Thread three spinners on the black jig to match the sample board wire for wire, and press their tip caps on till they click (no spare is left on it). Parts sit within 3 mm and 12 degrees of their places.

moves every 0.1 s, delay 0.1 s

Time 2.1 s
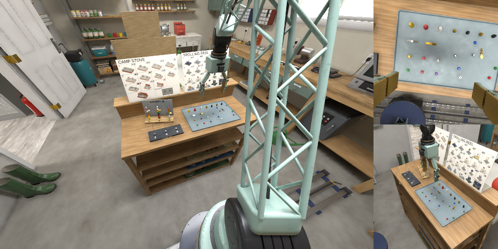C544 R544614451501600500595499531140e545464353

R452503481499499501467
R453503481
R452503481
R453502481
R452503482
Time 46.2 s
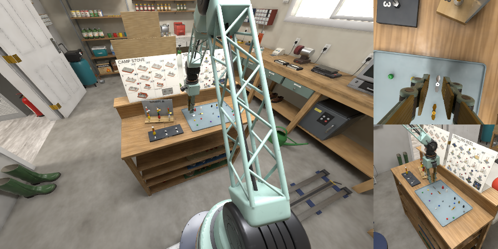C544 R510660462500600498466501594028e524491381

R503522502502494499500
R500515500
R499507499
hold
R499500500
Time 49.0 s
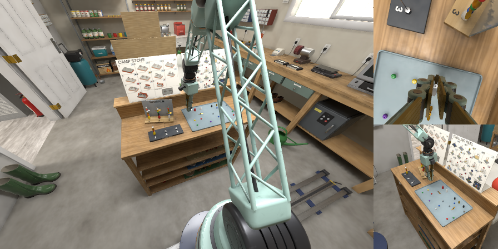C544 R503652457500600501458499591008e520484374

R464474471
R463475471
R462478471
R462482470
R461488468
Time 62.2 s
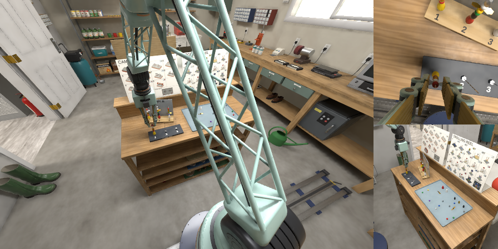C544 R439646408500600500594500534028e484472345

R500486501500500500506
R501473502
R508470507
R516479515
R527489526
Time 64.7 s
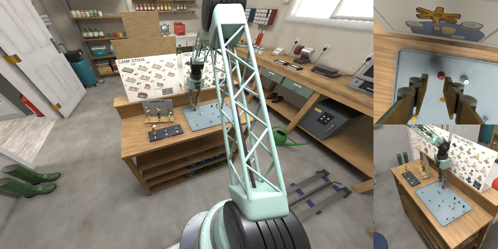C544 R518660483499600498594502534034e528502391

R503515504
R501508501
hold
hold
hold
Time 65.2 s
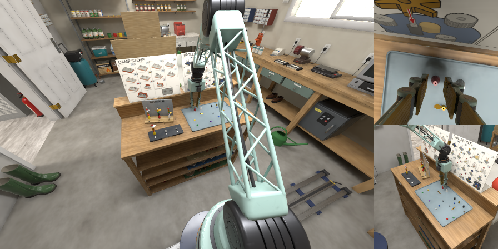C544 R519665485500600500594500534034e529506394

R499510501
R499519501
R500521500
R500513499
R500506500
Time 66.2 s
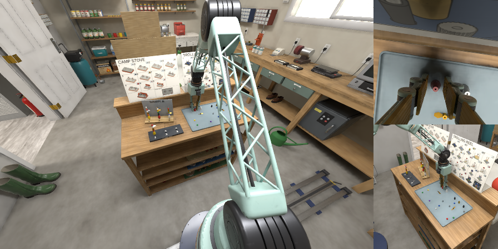C544 R519673485500600500594500534028e529510397

hold
hold
hold
hold
R500485500
R499470499
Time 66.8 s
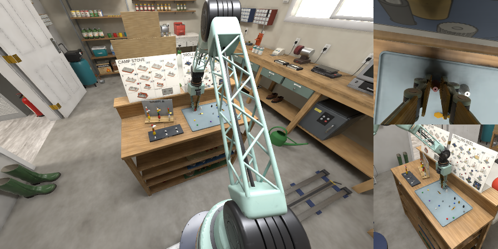C544 R519673485500600500594500534019e529510397

R494462492
R487466485
R478470474
R471473466
R467476461
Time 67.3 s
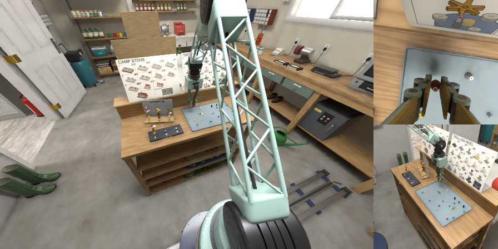C544 R512654477500600501594500534019e526497387

R466478460
R466479460
R466480461
R466479460
R466480460
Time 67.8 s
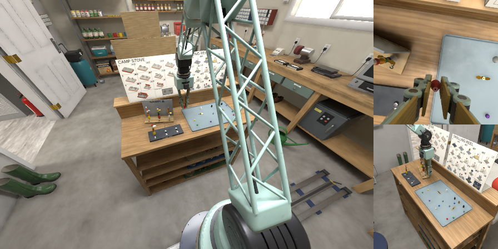C544 R493643455500600502594499534019e516481370

R466482460
R465485460
R464490458
R464494457
R465497460
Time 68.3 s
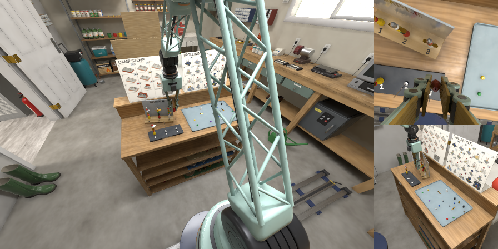C544 R474634433501600502594499534019e507470353

R468500463
R473505469
R480510476
R488513486
R494512493
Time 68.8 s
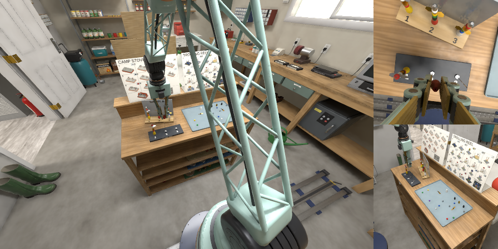C544 R460636416501600501594499534019e499466344

R498507498
hold
hold
hold
R500502500
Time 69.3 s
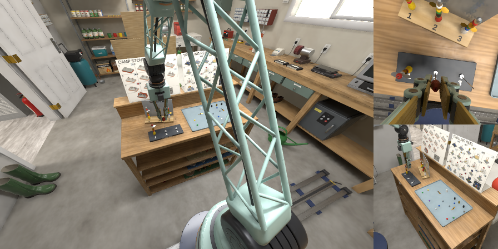C544 R459639415500600500594500534019e497467345

R500504500
R500505500
R500505500
R500504500
hold
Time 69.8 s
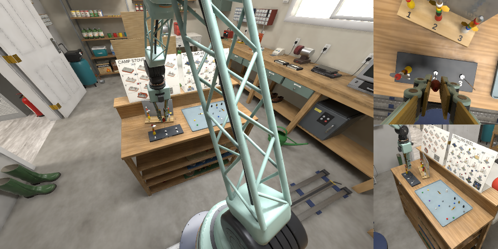C544 R459641415500600500594500534019e497468346

hold
hold
R499513500
R500526500
R500536501
R500536500
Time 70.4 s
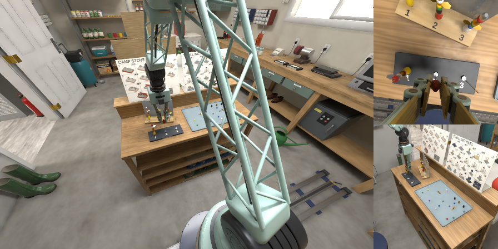C544 R459647415500600499594500534019e495471350

R500535500
R500532500
R500524500
R500517500501500500515
R500508499
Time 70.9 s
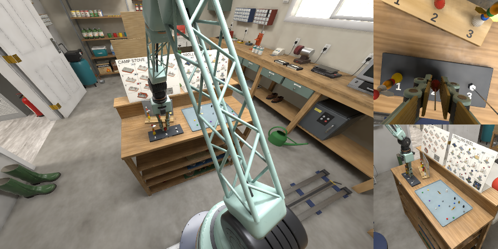C544 R459665415500600499594500534019e490481360

hold
hold
hold
hold
hold
hold
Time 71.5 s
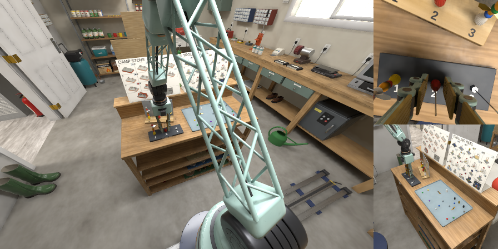C544 R459667415500600500594500534034e489482361

R500482500500500500494
R500463500
R501450500
R500450501
R500453501
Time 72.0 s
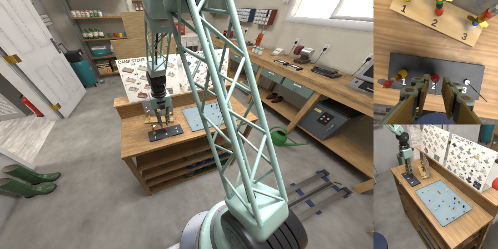C544 R459654415500600501594500534028e493474353

R503459502
R512471510
R522480519
R532491528
R540498534
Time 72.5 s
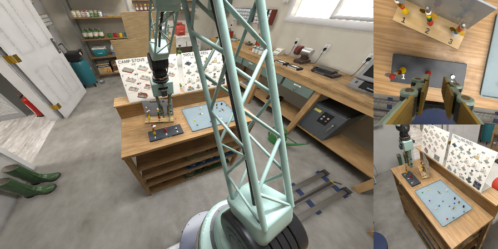C544 R466634421500600501594500534028e501466345

R544502537
R544505537
R544507537
R543509536
R542511535
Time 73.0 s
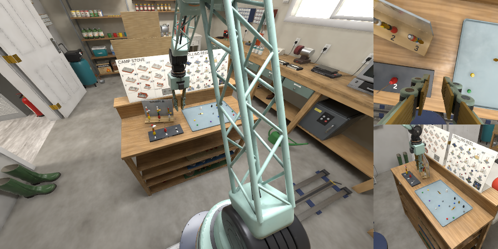C544 R489635440499600499594502534028e514470356

R543513536
R543515536
R543515536
R542514536
R542514535
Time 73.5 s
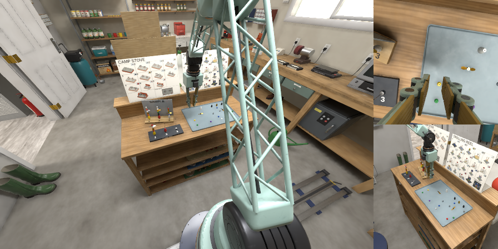C544 R512642459499600498594502534028e525480371

R542515535
R542515536
R542515536
R543514536
R543515535
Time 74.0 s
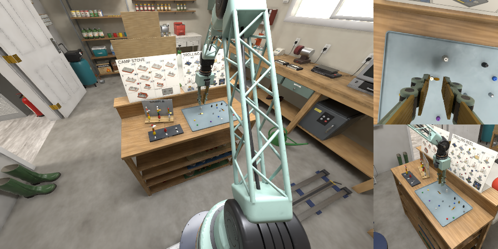C544 R535650478499600498594502534028e538493384

R542515535
R539517533
R536518531
R529520524
R520522517
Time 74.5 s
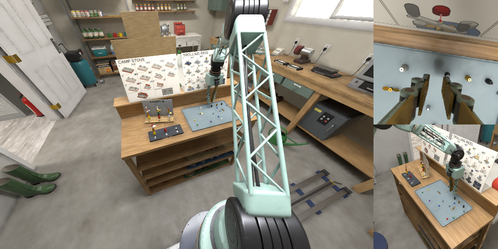C544 R556658495499600498594502534028e550509396

R510520510
R504516505
R501508501
hold
R499499500
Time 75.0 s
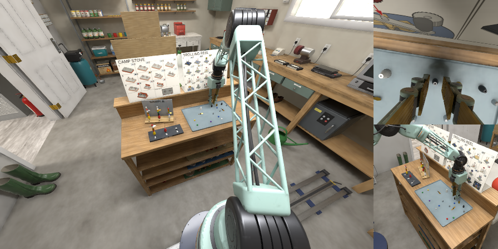C544 R561666499500600499594500534028e554517401

hold
hold
hold
R500509500
R500517500
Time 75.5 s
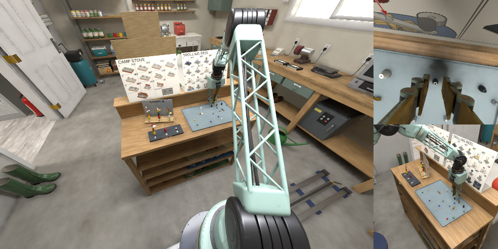C544 R561666499500600500594500534028e554516401

R500518500
R500512499
R500506500
hold
hold
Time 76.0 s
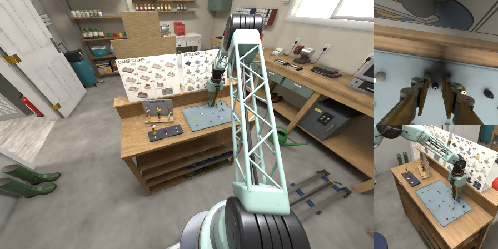C544 R561673499500600500594500534028e554520403

R500499500500500500482
hold
hold
hold
hold
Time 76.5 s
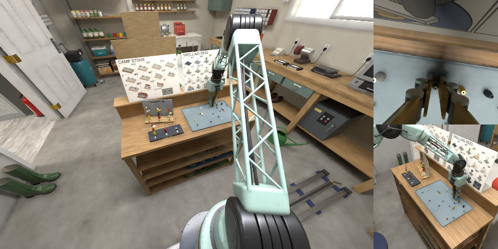C544 R561673499500600500594500534014e554520403

hold
R500500500500500500495
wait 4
R500486500
R499473499
R494466495
R488471490
R477475481
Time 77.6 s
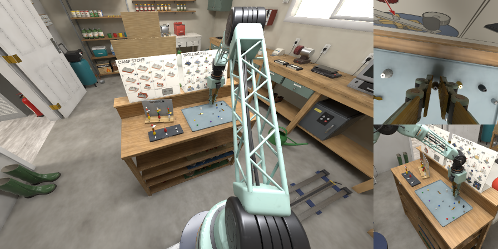C544 R560664498500600501594500534014e553514399

R468478474
R463482468
R461485467
R461487467
R461487467
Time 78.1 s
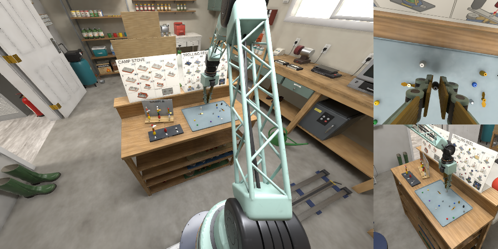C544 R543652484501600502594499534014e543497388

R461486467
R461487468
R461488467
R461487468
R461487467
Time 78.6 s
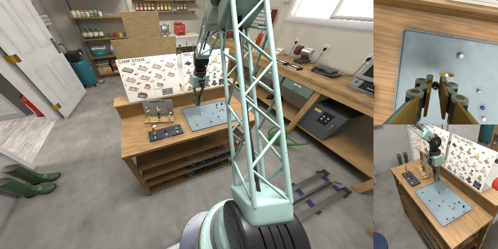C544 R521645466501600502594499534014e530484376

R461487467
R460487468
R460487467
R460488467
R461489467
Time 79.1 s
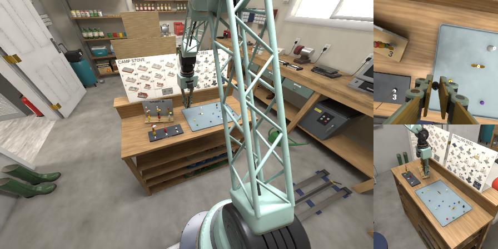C544 R499638448501600501594499534014e519474363

R460492467
R460494467
R459496467
R459498467
R462500470
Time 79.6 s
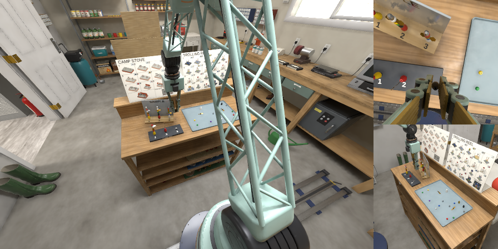C544 R477634430501600501594498534014e508467350

R466502472
R472506477
R478509483
R487512490
R494511495
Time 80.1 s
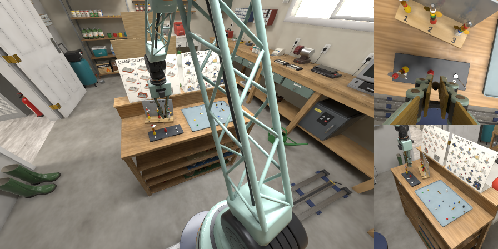C544 R461636417501600501594499534014e499466344

R498507499
hold
hold
R500500500
R500502500
